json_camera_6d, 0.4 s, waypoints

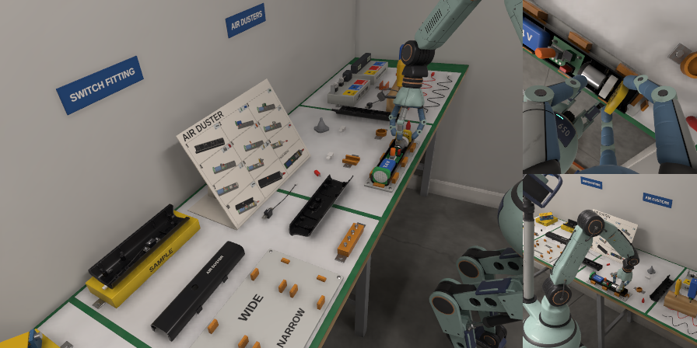R 465 -134 1247, -5 94 34, 55 -26 79, 57, tips 0 -43 147, 30 13 149, -31 12 148. Base. Camera 1498, -12 -83 -55
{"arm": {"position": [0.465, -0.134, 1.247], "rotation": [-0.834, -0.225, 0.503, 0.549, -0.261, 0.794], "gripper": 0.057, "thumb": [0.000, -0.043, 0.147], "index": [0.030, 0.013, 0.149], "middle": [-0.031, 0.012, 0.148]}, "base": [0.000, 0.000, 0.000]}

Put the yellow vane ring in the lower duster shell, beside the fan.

{"arm": {"position": [0.466, -0.124, 1.252], "rotation": [-0.834, -0.225, 0.503, 0.549, -0.261, 0.794], "gripper": 0.041, "thumb": [0.000, -0.043, 0.147], "index": [0.015, 0.010, 0.145], "middle": [-0.016, 0.010, 0.145]}, "base": [0.000, 0.000, 0.000]}
